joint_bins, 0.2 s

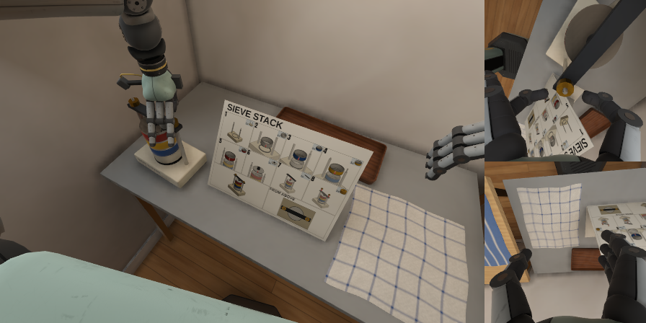R joints 157 52 -131 125 -84 38 75, 404 -298 394, 1 0 -100, 24 97 0, 112, tips 0 -65 145, 23 64 147, 0 64 147, -23 64 147. L joints 125 46 -127 98 -76 22 -31, 544 322 259, 0 -1 -100, 98 21 0, 49, tips 0 34 130, 23 -102 130, 0 -32 131, -23 -101 131. Torso joints 751. Base. Camera 127 18 690, 59 14 -80, 24 -97 0

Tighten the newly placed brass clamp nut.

128 128 128 128 128 128 128 227 128 128 128 128 128 128 128 128 128 128 128 128 128 128 127 131 130 125 116 95 128 127 128 128 128 128 128 130 128 128 128 128 128 128 128 128
